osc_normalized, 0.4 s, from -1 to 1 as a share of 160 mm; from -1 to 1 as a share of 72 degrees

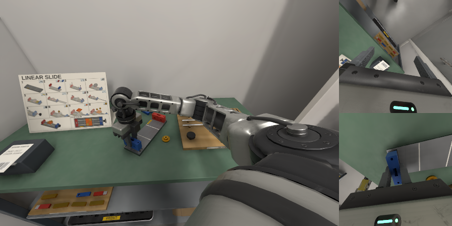R 453 -162 56, 0 4 -100, 36 -93 -4, 24. L 420 262 301, 0 0 -100, 0 100 0, 110. Base. Head -43 36. Camera 104 -59 445, 59 -55 -59, -68 -73 0

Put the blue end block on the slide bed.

[0.005, -0.005, -0.042, 0.027, 0.008, -0.003, 1.00, 0.000, 0.000, 0.000, 0.000, 0.000, 0.000, -1.00, 0.000, 0.000, 0.000, 0.000, 0.000]
